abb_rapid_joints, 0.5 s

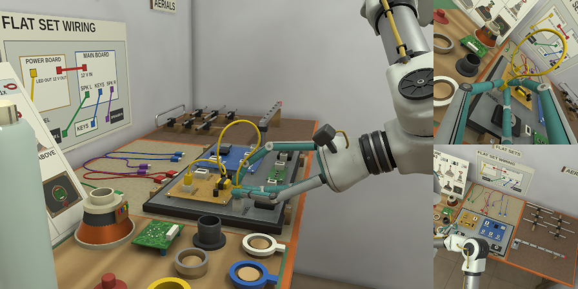R joints 137 -10 -115 103 -129 88 19, 680 150 804, 91 -6 -41, 5 -97 24, 7, tips 0 -11 202, 9 4 201, -6 6 201. Torso joints 115. Base. Camera 539 671 1042, 32 -90 -29, -94 -34 1
MoveAbsJ [137.0,-10.2,-114.8,102.6,-129.3,88.0,19.5], vmax, fine, tool0;
g_MoveTo 6.8;
Set_thumb [0.0,-10.8,202.2];
Set_index [9.0,4.4,200.7];
Set_middle [-5.6,6.5,200.9];
Set_torso [114.7];
Set_base [0.0,0.0,0.0];

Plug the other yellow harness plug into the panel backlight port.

MoveAbsJ [136.3,-10.4,-115.3,102.7,-129.2,87.9,19.8], vmax, fine, tool0;
g_MoveTo 0.0;
Set_thumb [0.0,1.1,196.9];
Set_index [-1.5,-1.9,196.3];
Set_middle [-3.8,-5.4,197.1];
Set_base [0.1,0.0,0.0];
